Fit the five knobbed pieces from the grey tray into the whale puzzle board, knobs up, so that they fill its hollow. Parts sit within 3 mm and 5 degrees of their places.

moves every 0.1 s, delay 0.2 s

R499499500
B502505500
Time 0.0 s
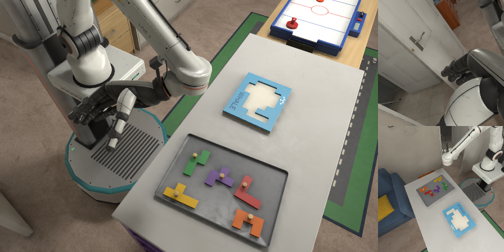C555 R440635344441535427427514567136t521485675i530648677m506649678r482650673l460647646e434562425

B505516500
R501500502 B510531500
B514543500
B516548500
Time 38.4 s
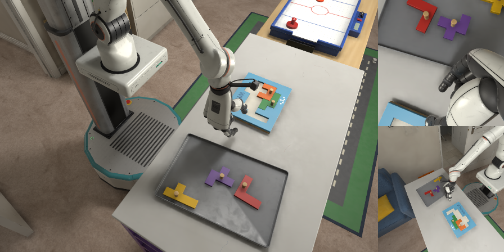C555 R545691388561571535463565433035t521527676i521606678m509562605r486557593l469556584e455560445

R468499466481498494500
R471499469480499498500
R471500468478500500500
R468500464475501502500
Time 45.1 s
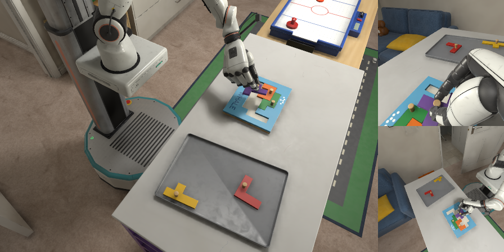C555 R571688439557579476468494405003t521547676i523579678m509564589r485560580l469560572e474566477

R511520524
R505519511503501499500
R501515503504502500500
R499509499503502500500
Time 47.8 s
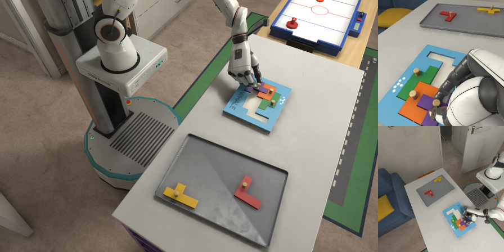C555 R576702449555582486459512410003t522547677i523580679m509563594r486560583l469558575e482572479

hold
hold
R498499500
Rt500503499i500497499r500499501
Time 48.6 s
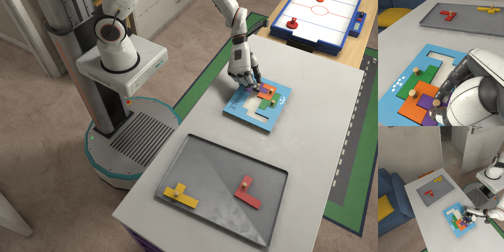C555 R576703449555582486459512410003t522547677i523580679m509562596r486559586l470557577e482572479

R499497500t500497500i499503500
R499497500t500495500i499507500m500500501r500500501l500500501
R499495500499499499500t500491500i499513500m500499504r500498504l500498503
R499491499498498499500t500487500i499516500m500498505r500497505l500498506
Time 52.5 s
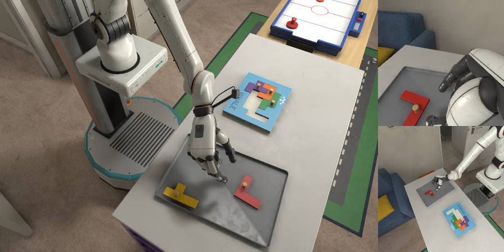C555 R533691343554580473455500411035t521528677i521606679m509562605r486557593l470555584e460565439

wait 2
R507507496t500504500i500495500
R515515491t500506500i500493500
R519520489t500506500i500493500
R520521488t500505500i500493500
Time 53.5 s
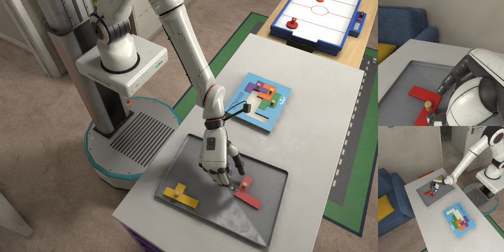C555 R543701338554580473455501411022t522536677i522596679m509562605r486557593l470555584e470574431

R503501499
R501500500t499503500i500495500
Rt500504500i501493500
Rt500505500
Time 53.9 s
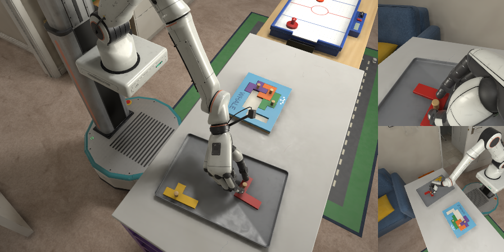C555 R546705336553580473455500411012t522542677i522588679m509562606r486557593l470555584e474577429

Ri501494500
Rt500505500i501494500
Rt500502499i500497499
Rt500506498i500494497m500500498r500500498l500501499
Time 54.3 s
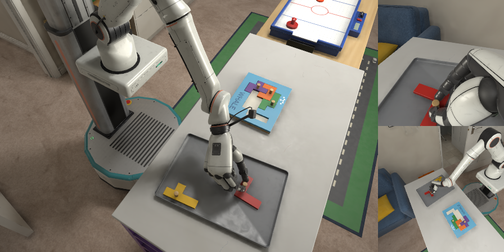C555 R546705336553580473455500411004t522546677i523581679m509562606r486557593l470555584e474577429

Rt500508497i501492496m500499495r500500496l501500496
Ri501493498r500500496l501501496
Ri501493498m500500495r500500496l501501496
Rm500500495r500500496l501501496
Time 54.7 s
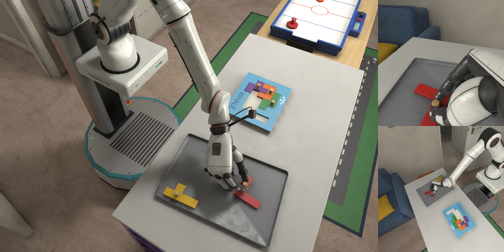C555 R546705336553580473455500411002t522547676i523579678m509562603r486557592l470556583e474577429

Rr500500496
Rm500500496r499501496l500501497
R500498500m500500496r499501496l500501497
R500492500
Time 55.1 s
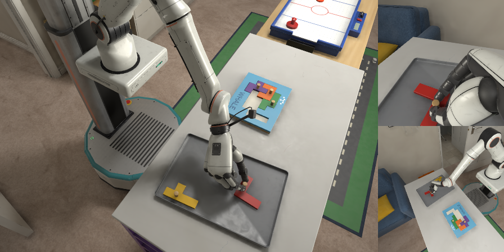C555 R546705336553580473455500411002t521547676i523579678m509562597r487557586l470557578e474577429

R499485502m500500496r500501497l500501497
R500477507
R502471515m500501496r500502498l500501498
R506473529
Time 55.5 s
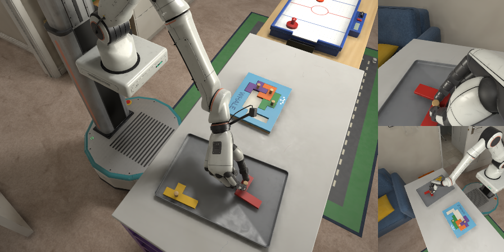C555 R546701336554580473455500411002t521547676i523579678m509562593r486558582l469558574e471574431

R509479542m500501498r499502499
R511487548
R511492551500499499500
R511496552
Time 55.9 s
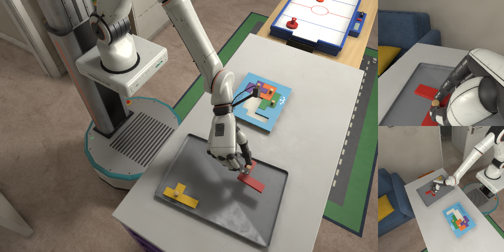C555 R549691347554580472455500411003t521547676i523579678m509563590r486560580l469559573e468569439

R511498552501498500500
R512498553500497500500
R512498552
R511499551500497500500
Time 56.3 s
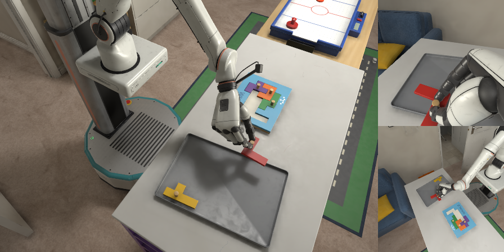C555 R554688370554579472455499410003t521547676i523579678m509564589r485560580l469559573e468565450

R511499552500496500500
R510500552500497499500
R511501552500497499500
R511505552500496500500
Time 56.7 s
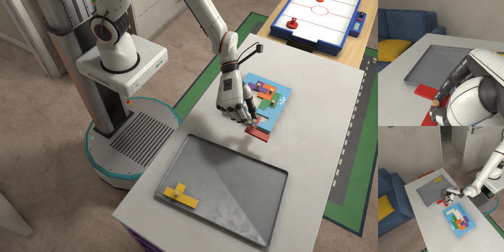C555 R559688392555579473459498409003t521547676i523579678m509564589r485560580l469559573e468563459

R510510548500496500500
R507516537
R504520524502500499500
R502519511503501499500
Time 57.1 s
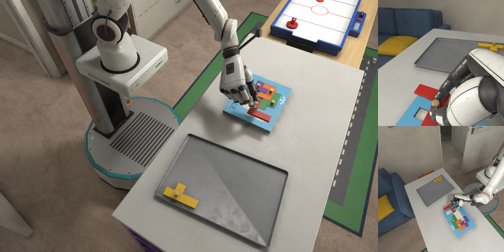C555 R565690416557578474463497407003t521547676i523579678m509564589r485560580l469559573e473565468

R500515504503502500500
R499509501t501508499r500501499
R499504500502500500500
R499501499501500500500
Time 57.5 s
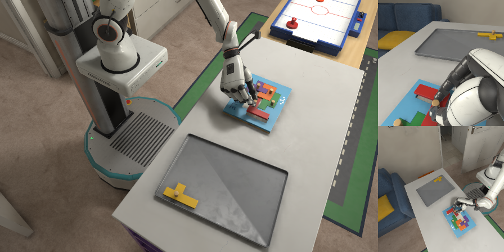C555 R566697421557578475460499408003t521547676i523579678m509564589r485560580l469559573e477568469

hold
hold
hold
hold
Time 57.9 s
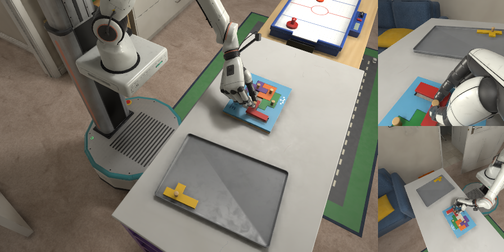C555 R566699421557579476460500408003t521547677i523579678m509564589r486561580l469559572e478568469

hold
R498499499
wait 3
R499500499502499498500
R498501497506497495500
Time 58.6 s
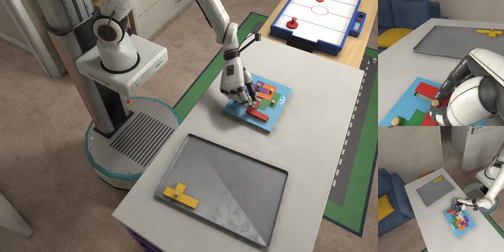C555 R566699421557579476460500408003t521547677i523579678m509564589r486561580l469559572e478568469

R497502496506497495500
R498501498
R499502500
R499503500
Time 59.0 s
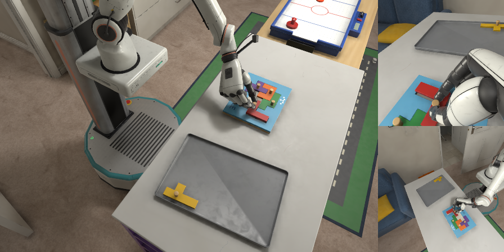C555 R566700420561577483463508407003t521547677i523579678m509564589r486561580l469559572e476567467

R499504500
R499503500
R499503500
R498503499501500500500
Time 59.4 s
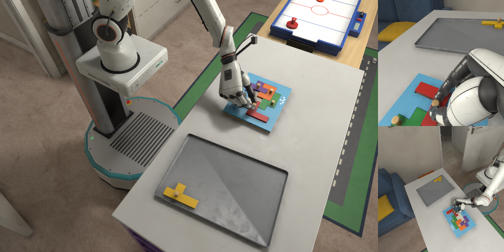C555 R566702420562577483464508407003t521547677i523579678m509564589r486561580l469559572e477568467

R498502499
hold
hold
Rt502508498i501496499
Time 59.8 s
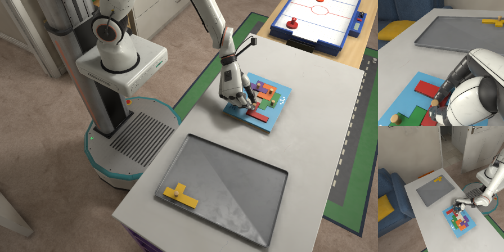C555 R566702420562577483464509407003t521547677i523578678m509564589r486561580l469559572e477568467

R499499500
R500499501
R500500501t501509497
R499501500502500499500t501507498
R498501499504500497500t501504499i500497499m500500502r500499501l501500501
R498501498504499497500t500503499m500499504r500499503l501499503
